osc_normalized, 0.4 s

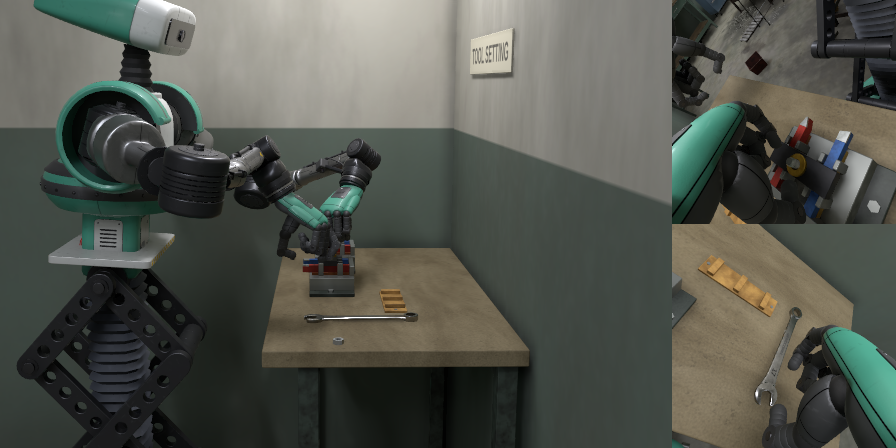R 358 -126 105, -10 1 -99, 99 -8 -10, 24, tips 16 21 107, 16 76 108, 6 44 74, -10 40 66, -22 39 60. L 415 99 88, 1 -2 -100, 57 82 -1, 22, tips 16 -21 106, 17 -73 108, 7 -43 71, -10 -41 61, -22 -40 56. Base. Camera 374 -1639 442, 3 98 -17, 100 -3 0

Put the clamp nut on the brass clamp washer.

[0.151, -0.493, -0.182, -0.017, -0.066, -0.309, 0.59, -0.002, -0.010, -0.005, 0.001, -0.022, -0.007, 0.000, 0.000, 0.000, 0.000, -0.007, -0.001, 0.000, 0.000, 0.000, 0.281, 0.131, 0.404, -0.340, -0.099, 0.120, 0.52, 0.000, 0.000, 0.000, 0.000, 0.000, 0.000, 0.000, -0.002, 0.008, 0.001, 0.000, 0.017, 0.004, 0.001, 0.014, 0.000, 0.000, 0.000]
